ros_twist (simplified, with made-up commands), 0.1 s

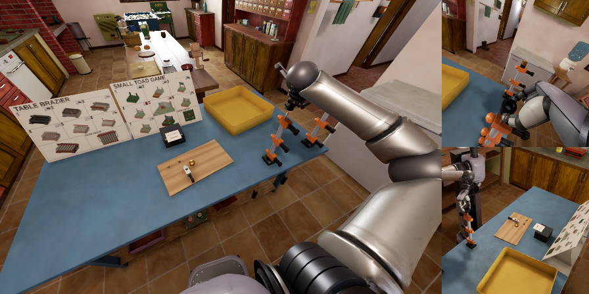R 520 -401 348, 43 2 -90, 4 -100 0, 13, tips 13 22 104, 13 58 105, 6 37 53, -8 35 47. Base. Head -15 49. Camera 126 -23 659, 64 -17 -75, -26 -97 0

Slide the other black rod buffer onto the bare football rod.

twist: {linear: {x: -0.005, y: 0.005, z: -0.014}, angular: {x: 0.00, y: 0.00, z: 0.00}}
gripper: {position: 0.000}
thumb: {thumb_x: -0.002, thumb_y: 0.022, thumb_z: -0.005}
index: {index_x: 0.002, index_y: -0.027, index_z: -0.008}
middle: {middle_x: 0.000, middle_y: 0.000, middle_z: 0.000}
ring: {ring_x: 0.000, ring_y: 0.010, ring_z: 0.001}
cmd_vel: {linear: {x: 0.000, y: 0.000}, angular: {z: 0.00}}
head: {pan: 0.00, tilt: 0.00}
